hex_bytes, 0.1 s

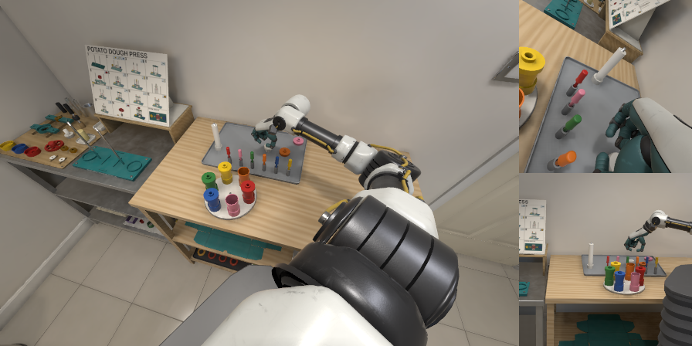R 20 536 590, -1 100 0, -82 0 58, 12, tips 17 28 106, 17 66 108, 6 44 74, -10 41 66, -21 39 59. Base. Head -44 50. Camera 648, 0 77 64, 100 -1 0

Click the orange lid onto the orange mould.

6F57AA86D7EF7F1820E0D800800800800800800800800800800800800800800800800800800800800
